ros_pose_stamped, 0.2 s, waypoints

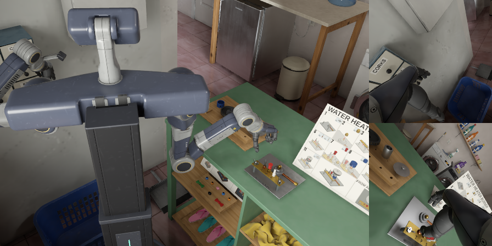R 137 -572 139, -15 -15 -98, 51 -86 6, 61, tips 15 8 124, 24 84 125, 6 84 125, -10 40 66, -22 39 60. L 402 260 338, 0 0 -100, -100 0 0, 96, tips 15 12 123, 21 -106 124, 4 -106 125, -13 -107 122, -28 -102 104. Base. Camera -824 -51 1102, 76 -15 -64, -17 -98 2
right_pose: {position: {x: 0.1371, y: -0.5721, z: 0.1392}, orientation: {x: 0.960, y: 0.258, z: -0.093, w: 0.055}}
right_gripper: {position: 0.0611}
right_thumb: {thumb_x: 0.0152, thumb_y: 0.0076, thumb_z: 0.1242}
right_index: {index_x: 0.0236, index_y: 0.0839, index_z: 0.1254}
right_middle: {middle_x: 0.0061, middle_y: 0.0835, middle_z: 0.1250}
right_ring: {ring_x: -0.0102, ring_y: 0.0400, ring_z: 0.0663}
right_little: {little_x: -0.0218, little_y: 0.0386, little_z: 0.0599}
left_pose: {position: {x: 0.4020, y: 0.2597, z: 0.3385}, orientation: {x: 0.707, y: -0.707, z: -0.001, w: 0.001}}
left_gripper: {position: 0.0960}
left_thumb: {thumb_x: 0.0151, thumb_y: 0.0121, thumb_z: 0.1231}
left_index: {index_x: 0.0211, index_y: -0.1057, index_z: 0.1242}
left_middle: {middle_x: 0.0040, middle_y: -0.1062, middle_z: 0.1253}
left_ring: {ring_x: -0.0125, ring_y: -0.1069, ring_z: 0.1215}
left_little: {little_x: -0.0277, little_y: -0.1015, little_z: 0.1038}
base: {forward: 0.0000, left: 0.0000, turn_left: 0.000}

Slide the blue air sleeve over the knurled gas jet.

right_pose: {position: {x: 0.1879, y: -0.5664, z: 0.1404}, orientation: {x: 0.957, y: 0.272, z: -0.084, w: 0.052}}
right_gripper: {position: 0.0548}
right_thumb: {thumb_x: 0.0153, thumb_y: 0.0138, thumb_z: 0.1242}
right_index: {index_x: 0.0236, index_y: 0.0811, index_z: 0.1253}
right_middle: {middle_x: 0.0061, middle_y: 0.0818, middle_z: 0.1249}
right_ring: {ring_x: -0.0103, ring_y: 0.0399, ring_z: 0.0653}
right_little: {little_x: -0.0213, little_y: 0.0391, little_z: 0.0596}
left_pose: {position: {x: 0.4019, y: 0.2595, z: 0.3385}, orientation: {x: 0.707, y: -0.707, z: 0.000, w: 0.001}}
left_thumb: {thumb_x: 0.0151, thumb_y: 0.0120, thumb_z: 0.1231}
left_little: {little_x: -0.0281, little_y: -0.1044, little_z: 0.1022}
base: {forward: -0.0001, left: 0.0000, turn_left: 0.000}
